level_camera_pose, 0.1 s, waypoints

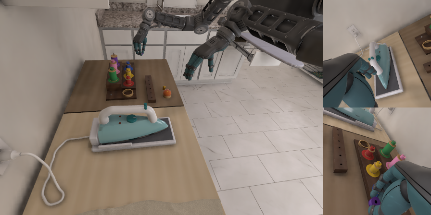R -106 453 1011, 0 100 0, -51 0 -86, 14, tips 15 31 124, 24 60 125, 7 61 125, -10 42 61. L 165 313 554, -1 100 0, 91 0 41, 96, tips 15 12 123, 21 -106 124, 4 -106 125, -13 -107 122. Base. Camera 567, 4 68 73, 100 -6 0
R474613503500600500449500414014t500500500i500500500m500500500r500500500 L541578389499600500591500541096t500500500i500500500m500500500r500500500 B500500500

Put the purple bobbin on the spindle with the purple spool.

R463609498500600500449500414012t500502499i500499500m500498499r500499502 L541578389500600500591500542096
